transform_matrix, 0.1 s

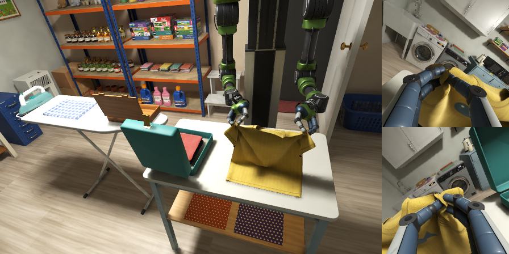R 597 -153 247, 98 -14 -16, -20 -87 -44, 0, tips 0 -11 144, 12 4 145, -12 3 145. L 637 127 247, 98 -14 -17, -4 -88 48, 0, tips 0 5 144, 12 -9 146, -12 -7 145. Base. Camera 1428 -114 846, -78 -23 -58, -20 97 -12
right matrix: 0.077 -0.199 0.977 0.597 -0.466 -0.874 -0.141 -0.153 0.882 -0.444 -0.160 0.247; gripper: 0.000; thumb: 0.000 -0.011 0.144; index: 0.012 0.004 0.145; middle: -0.012 0.003 0.145
left matrix: 0.213 -0.042 0.976 0.637 0.461 -0.877 -0.138 0.127 0.862 0.479 -0.167 0.247; gripper: 0.000; thumb: 0.000 0.005 0.144; index: 0.012 -0.009 0.146; middle: -0.012 -0.007 0.145
base: 0.000 0.000 0.000

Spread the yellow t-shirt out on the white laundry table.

right matrix: 0.085 -0.203 0.975 0.585 -0.465 -0.874 -0.141 -0.152 0.881 -0.441 -0.169 0.235; thumb: 0.000 0.018 0.127; index: 0.012 -0.017 0.133; middle: -0.012 -0.018 0.133
left matrix: 0.214 -0.041 0.976 0.624 0.461 -0.877 -0.138 0.128 0.861 0.479 -0.169 0.234; thumb: 0.000 -0.024 0.125; index: 0.012 0.014 0.134; middle: -0.012 0.014 0.134
